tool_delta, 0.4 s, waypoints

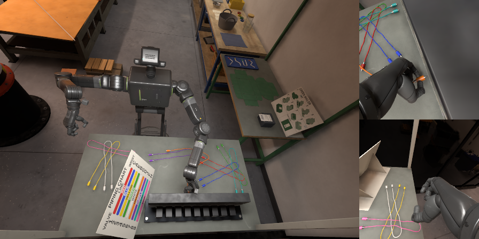R -432 888 478, 31 94 -16, -47 1 -88, 25, tips 16 19 106, 16 74 108, 6 44 74, -10 40 66, -21 39 60. L 232 1161 216, -38 85 -36, -89 -44 -10, 2, tips 18 -34 106, 18 -57 109, 6 -46 63, -10 -43 56, -22 -42 51. Base. Camera 2057, 12 81 57, 99 -15 0

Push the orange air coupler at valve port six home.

R500499500500500500501t501500500i500500500m500500500r500500500l500500499 L511502504500500500498t501493497i502509495m500500500r500501500l500500500 B500500500
